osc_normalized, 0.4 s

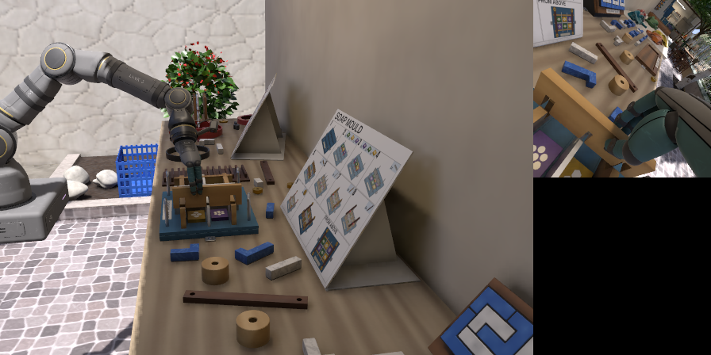R 552 -205 111, 9 -6 -99, 1 -100 6, 8, tips 13 28 104, 18 49 105, 4 49 105. Base. Camera 531 -1267 490, 16 93 -32, 98 -17 0

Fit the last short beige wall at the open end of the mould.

[0.001, 0.001, -0.057, 0.000, 0.000, 0.000, 1.00, 0.000, 0.000, 0.000, 0.000, 0.000, 0.000, 0.000, 0.000, 0.000, 0.000, 0.000, 0.000]
